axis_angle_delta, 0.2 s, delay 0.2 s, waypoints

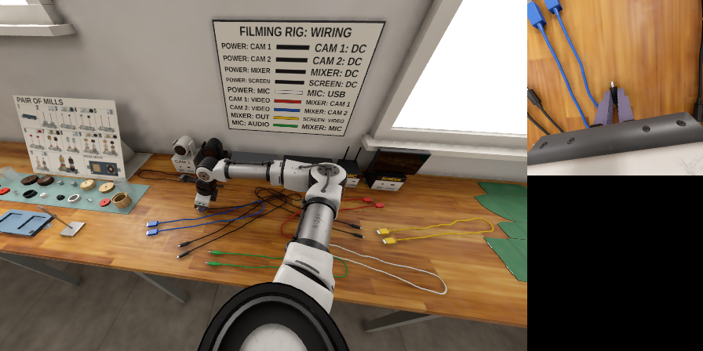R 639 308 865, -4 32 -95, 99 13 0, 11. Base. Camera 250 9 1460, 71 9 -70, 12 -99 0

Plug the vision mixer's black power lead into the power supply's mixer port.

position: 0.2 -0.1 4.6; rotation: 0.70 -0.69 -0.18 0.4; gripper: 0.0
base: -0.1 0.0 0.0
